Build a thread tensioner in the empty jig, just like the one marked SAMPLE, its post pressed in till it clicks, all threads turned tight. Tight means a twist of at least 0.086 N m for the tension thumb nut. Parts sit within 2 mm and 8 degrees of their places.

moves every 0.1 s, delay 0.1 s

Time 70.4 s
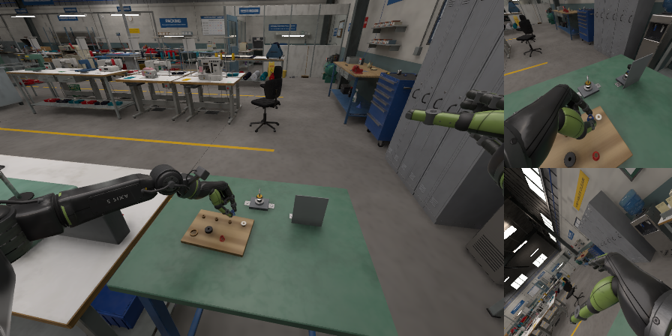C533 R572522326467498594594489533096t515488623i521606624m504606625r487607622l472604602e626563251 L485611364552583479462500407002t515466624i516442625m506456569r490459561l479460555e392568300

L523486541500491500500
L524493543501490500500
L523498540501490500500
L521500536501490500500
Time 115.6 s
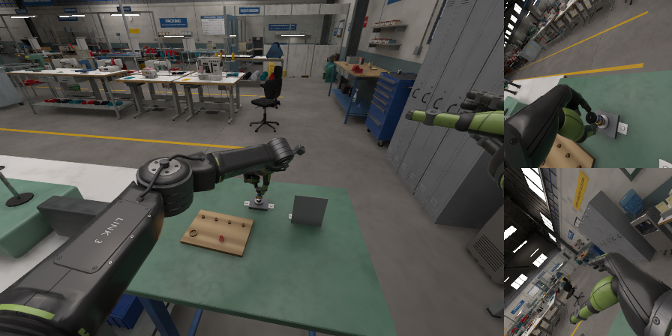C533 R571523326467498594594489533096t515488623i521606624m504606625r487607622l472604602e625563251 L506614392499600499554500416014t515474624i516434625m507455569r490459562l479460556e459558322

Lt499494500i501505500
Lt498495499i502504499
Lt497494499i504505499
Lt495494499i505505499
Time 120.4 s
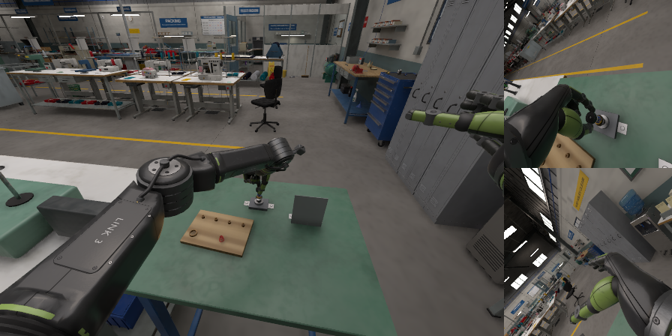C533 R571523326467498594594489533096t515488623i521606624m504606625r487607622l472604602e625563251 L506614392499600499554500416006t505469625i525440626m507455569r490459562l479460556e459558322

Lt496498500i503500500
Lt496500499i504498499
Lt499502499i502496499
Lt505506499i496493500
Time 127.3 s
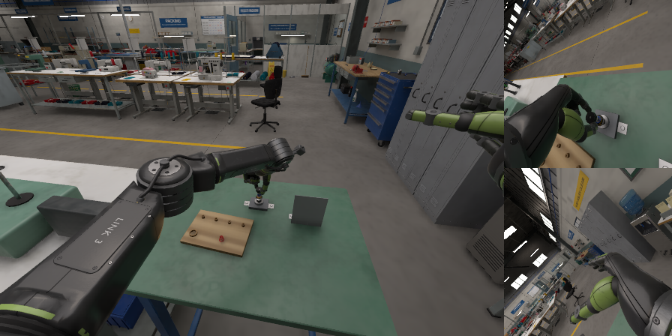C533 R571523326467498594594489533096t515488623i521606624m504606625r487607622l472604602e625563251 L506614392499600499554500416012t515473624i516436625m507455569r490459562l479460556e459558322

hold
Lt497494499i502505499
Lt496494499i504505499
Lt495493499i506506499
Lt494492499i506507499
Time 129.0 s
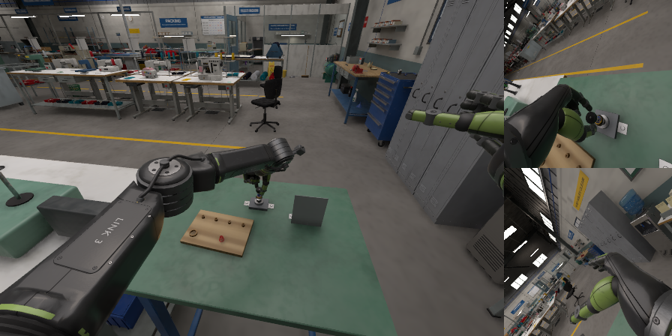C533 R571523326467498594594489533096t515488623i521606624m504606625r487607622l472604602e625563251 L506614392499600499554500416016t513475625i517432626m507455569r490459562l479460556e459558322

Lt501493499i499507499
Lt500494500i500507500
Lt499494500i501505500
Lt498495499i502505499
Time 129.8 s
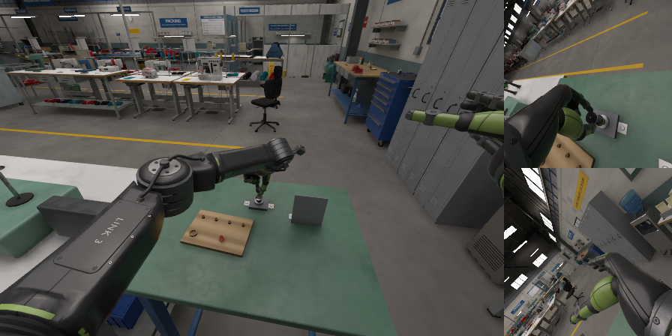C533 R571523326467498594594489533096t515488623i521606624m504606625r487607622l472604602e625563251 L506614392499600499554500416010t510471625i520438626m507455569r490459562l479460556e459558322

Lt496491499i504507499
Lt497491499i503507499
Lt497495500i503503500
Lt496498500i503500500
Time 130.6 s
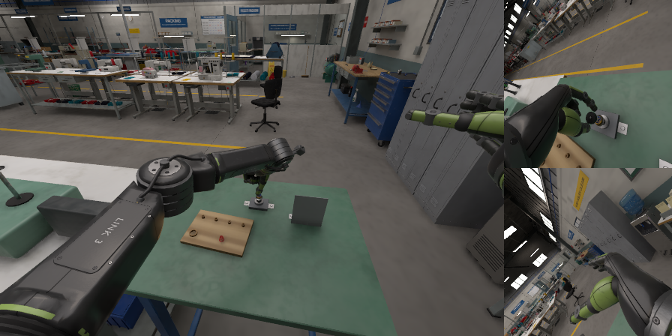C533 R571523326467498594594489533096t515488623i521606624m504606625r487607622l472604602e625563251 L506614392499600499554500416006t499468624i530439625m507455569r490459562l479460556e459558322

Lt514506500i487494500
Lt510502500i490498500
Lt506498500i495503500
Lt503494499i499507499
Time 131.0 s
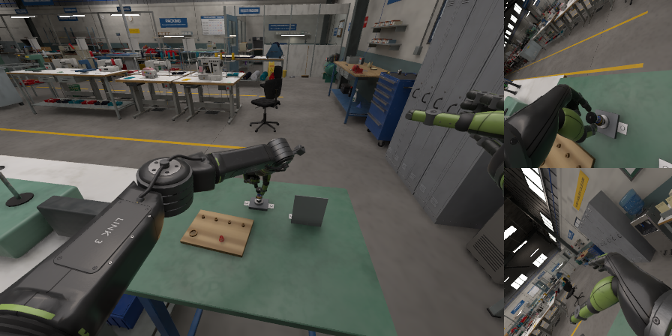C533 R571523326467498594594489533096t515488623i521606624m504606625r487607622l472604602e625563251 L506614392499600499554500416016t514474624i516433626m507455569r490459562l479460556e459558322

Lt501493499i500507499
Lt499494499i501505499
Lt498495499i502504499
Lt497495499i503505499
Lt496494499i505505499
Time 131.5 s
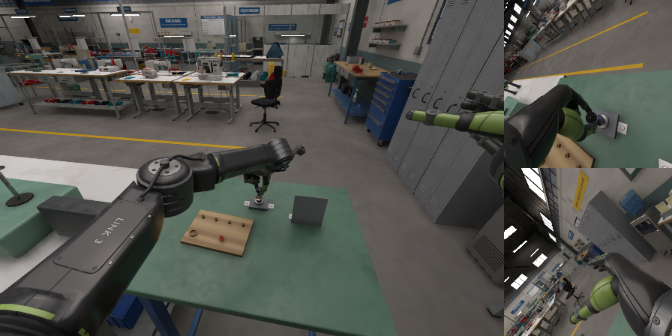C533 R571523326467498594594489533096t515488623i521606624m504606625r487607622l472604602e625563251 L506614392499600499554500416011t514472624i516437625m507455569r490459562l479460556e459558322

Lt495493499i505506499
Lt494492499i505507499
Lt495491499i504507499
Li503507499
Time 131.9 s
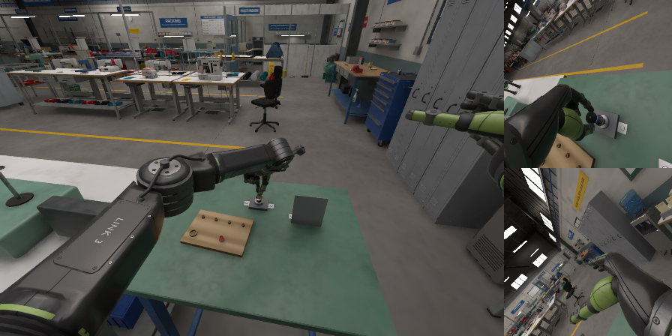C533 R571523326467498594594489533096t515488623i521606624m504606625r487607622l472604602e625563251 L506614392499600499554500416009t508470624i523439626m507455569r490459562l479460556e459558322

Lt499491499i502507499
Lt497497500i503501500
Lt495500500i504499500
Lt497501500i503497500
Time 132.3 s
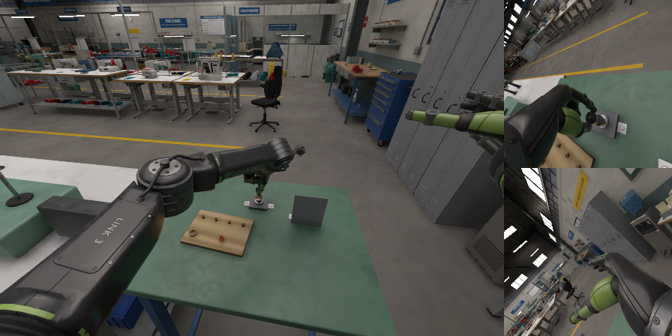C533 R571523326467498594594489533096t515488623i521606624m504606625r487607622l472604602e625563251 L506614392499600500554500416004t502467624i528442626m507455569r490459562l479460556e459558322

Lt502504500i498495500
Lt509507500i492493500
Lt513507500i487493500
Lt512504500i488497500
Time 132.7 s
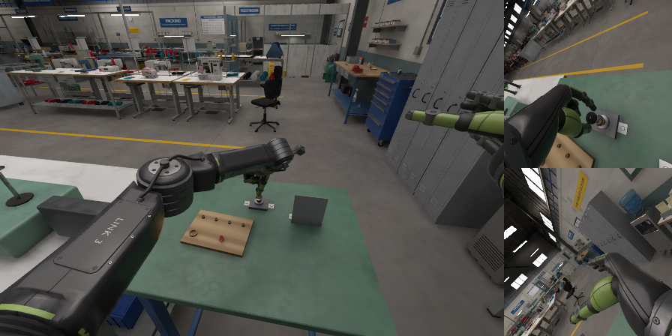C533 R571523326467498594594489533096t515488623i521606624m504606625r487607622l472604602e625563251 L506614392499600499554500416010t503470625i527437626m507455569r490459562l479460556e459558322

Lt508500499i493501499
Lt504496499i498505499
Lt501493499i500507499
Lt499494500
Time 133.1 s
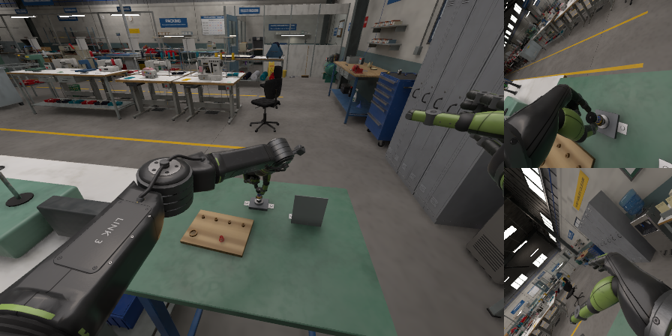C533 R571523326467498594594489533096t515488623i521606624m504606625r487607622l472604602e625563251 L506614392499600499554500416013t515473624i516435625m507455569r490459562l479460556e459558322

Li501505500
Lt498495499i503504499
Lt496494499i504505499
Lt495493499i505505499
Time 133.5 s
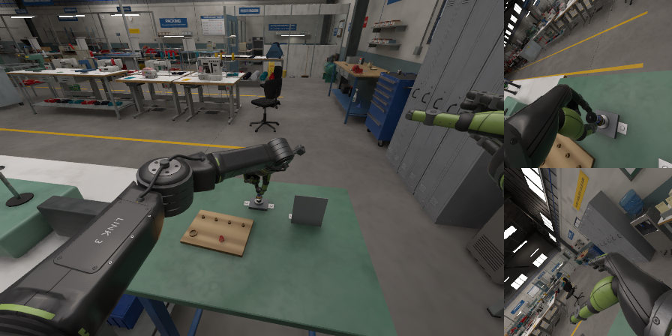C533 R571523326467498594594489533096t515488623i521606624m504606625r487607622l472604602e625563251 L506614392499600499554500416011t514471625i517437626m507455569r490459562l479460556e459558322

Lt494492499i505506499
Lt495492499i505507499
Lt496491499i504507499
Li502507499
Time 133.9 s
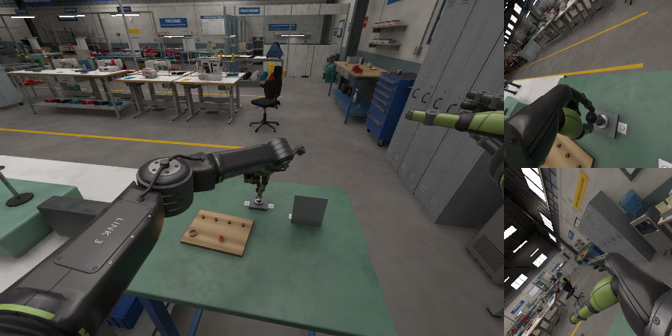C533 R571523326467498594594489533096t515488623i521606624m504606625r487607622l472604602e625563251 L506614392499600499554500416007t505469625i525440626m507455569r490459562l479460556e459558322

Lt497496500i502502500
Lt496499500i504499500
L498500499t496500500
Lt500503500i501496500
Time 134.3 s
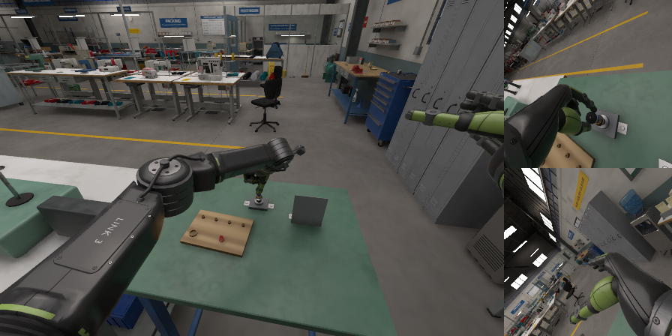C533 R571523326467498594594489533096t515488623i521606624m504606625r487607622l472604602e625563251 L506614392499600499554500416004t500467625i529441626m507455569r490459562l479460556e459558322

Lt506506500i494494500
Lt512508500i489493500
Lt513506499i487495499
Lt509502499i491499499
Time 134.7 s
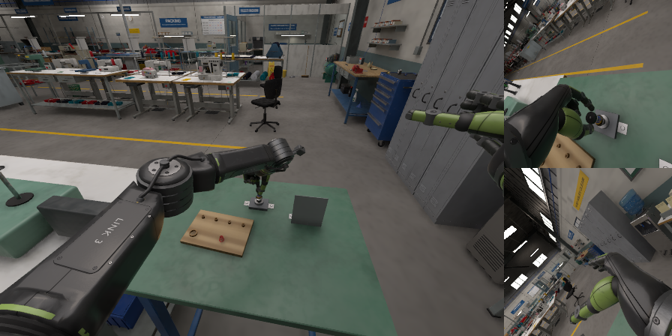C533 R571523326467498594594489533096t515488623i521606624m504606625r487607622l472604602e625563251 L506614392499600499554500416014t508473625i522434626m507455569r490459562l479460556e459558322

Lt505497499i496503499
Lt502494500i499506500
Lt501493500i500507500
Lt499494500i501505500
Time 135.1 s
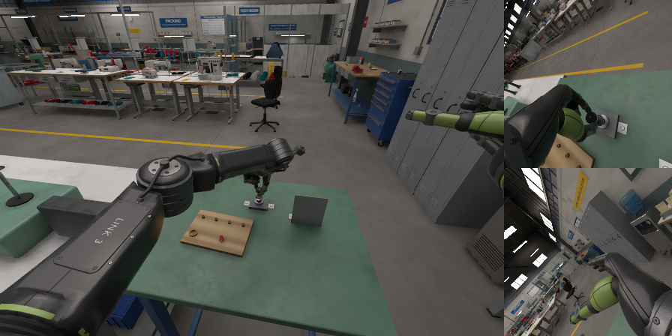C533 R571523326467498594594489533096t515488623i521606624m504606625r487607622l472604602e625563251 L506614392499600499554500416012t515472624i515436625m507455569r490459562l479460556e459558322

Lt498495499i502504499
Lt497494499i504505499
Lt496494499i505505499
Lt495493499i505506499
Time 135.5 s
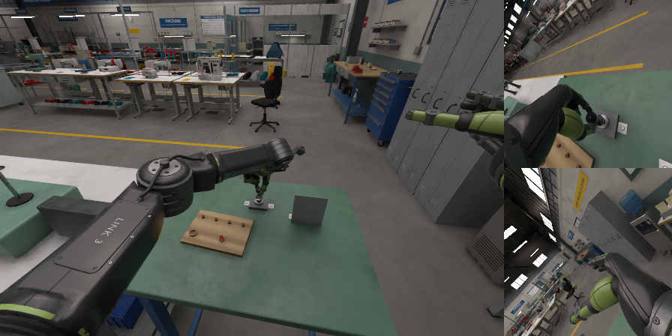C533 R571523326467498594594489533096t515488623i521606624m504606625r487607622l472604602e625563251 L506614392499600499554500416011t512471625i518437626m507455569r490459562l479460556e459558322

Lt495492499i505507499
Lt495491499i504507499
Lt497491499i503507499
hold
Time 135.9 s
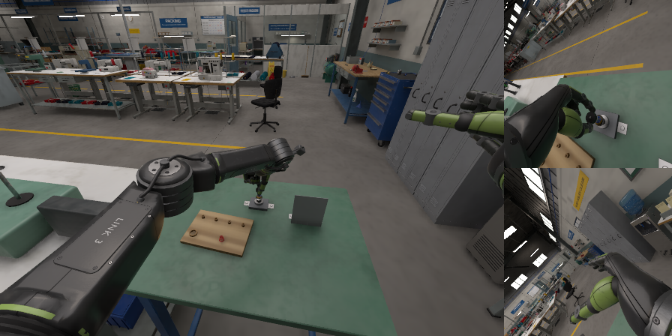C533 R571523326467498594594489533096t515488623i521606624m504606625r487607622l472604602e625563251 L506614392499600499554500416006t504468625i526441626m507455569r490459562l479460556e459558322

Lt497498500i503501500
Lt495501500i504498500
Lt497502500i502497500
Lt503505500i497494500
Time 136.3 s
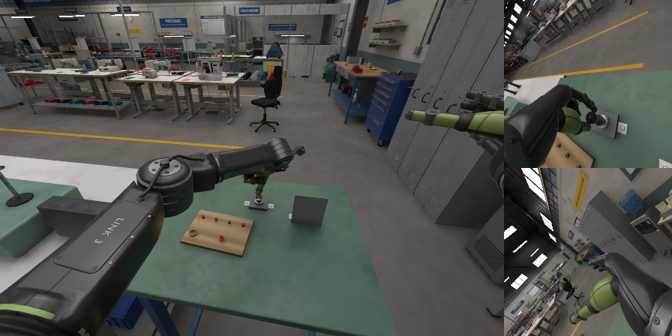C533 R571523326467498594594489533096t515488623i521606624m504606625r487607622l472604602e625563251 L506614392499600499554500416004t499467625i530441626m507455569r490459562l479460556e459558322

Lt510507500i491493500
Lt514507500i487494500
Lt512504499i490497499
Lt507499499i494502499
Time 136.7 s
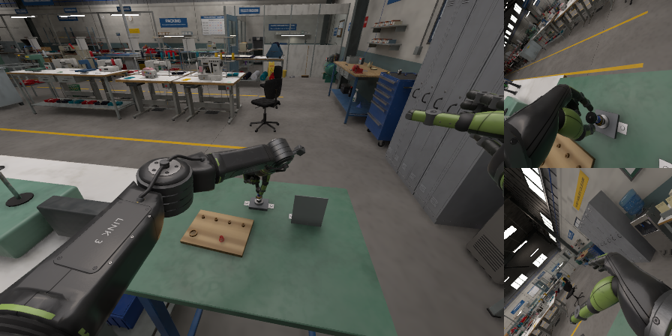C533 R571523326467498594594489533096t515488623i521606624m504606625r487607622l472604602e625563251 L506614392499600499554500416015t511474625i519433626m507455569r490459562l479460556e459558322

Lt503495499i498505499
Lt501493499i500507499
Lt499494500
Li501505500
Lt497494499i503505499
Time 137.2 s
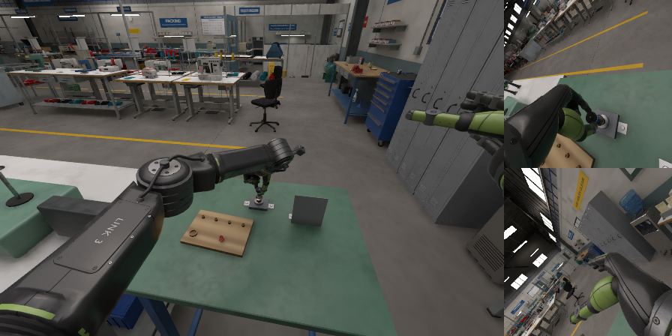C533 R571523326467498594594489533096t515488623i521606624m504606625r487607622l472604602e625563251 L506614392499600499554500416011t515472624i515437625m507455569r490459562l479460556e459558322

Lt496494499i505505499
Lt495493499i506506499
Lt495492499i505506499
Lt495491499i504507499
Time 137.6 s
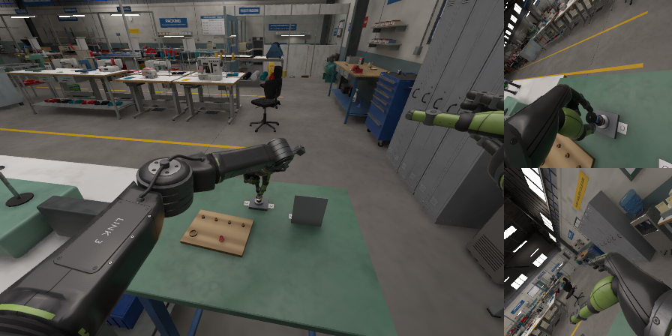C533 R571523326467498594594489533096t515488623i521606624m504606625r487607622l472604602e625563251 L506614392499600499554500416010t510471625i521438626m507455569r490459562l479460556e459558322

Lt496491499i503507499
Li502507499
Lt497497500i502502500
Lt496500500i504499500
